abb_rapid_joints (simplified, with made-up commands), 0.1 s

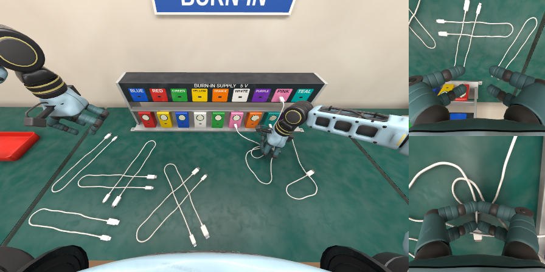R joints 104 61 -120 104 97 -64 52, 471 -265 16, 4 14 -99, 98 -22 1, 0, tips 19 -4 110, 19 7 110, -19 8 109, -19 -7 109. L joints 132 76 -114 112 105 -101 -54, 407 346 213, 0 0 -100, 0 100 0, 33, tips 19 25 110, 19 -25 110, -19 -25 110, -19 25 110. Torso joints 625. Base. Head 0 50. Camera 130 1 521, 64 0 -77, 0 -100 0
T_ROB_R: MoveAbsJ [103.6,60.7,-120.4,103.7,97.3,-63.6,51.7], v10, fine, tool0;
T_ROB_R: g_MoveTo 0.0;
T_ROB_R: Set_thumb [18.6,-3.9,110.1];
T_ROB_R: Set_index [18.6,7.0,110.3];
T_ROB_R: Set_middle [-18.6,7.9,108.5];
T_ROB_R: Set_ring [-18.6,-7.5,108.5];
T_ROB_L: MoveAbsJ [131.7,75.7,-114.2,111.8,105.2,-101.5,-54.4], v10, fine, tool0;
T_ROB_L: g_MoveTo 33.2;
T_ROB_L: Set_thumb [18.6,24.9,109.6];
T_ROB_L: Set_index [18.6,-24.5,109.6];
T_ROB_L: Set_middle [-18.6,-24.5,109.6];
T_ROB_L: Set_ring [-18.6,24.6,109.6];
Set_torso [625.0];
Set_base [0.0,0.0,0.0];
Set_head [0.0,50.1];

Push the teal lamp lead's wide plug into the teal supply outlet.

T_ROB_R: MoveAbsJ [106.1,72.4,-122.6,112.9,91.4,-64.2,64.9], v500, fine, tool0;
T_ROB_R: Set_thumb [18.6,0.6,106.4];
T_ROB_R: Set_index [18.6,0.1,105.5];
T_ROB_R: Set_middle [-18.6,4.1,106.0];
T_ROB_R: Set_ring [-18.6,-3.6,106.0];
T_ROB_L: MoveAbsJ [131.7,75.7,-114.2,111.8,105.2,-101.4,-54.4], v10, fine, tool0;
T_ROB_L: g_MoveTo 33.6;
T_ROB_L: Set_thumb [18.6,24.7,110.0];
T_ROB_L: Set_index [18.6,-24.8,109.8];
T_ROB_L: Set_middle [-18.6,-24.8,109.8];
T_ROB_L: Set_ring [-18.6,24.9,109.7];
Set_base [0.1,0.0,0.0];
Set_head [0.0,50.0];
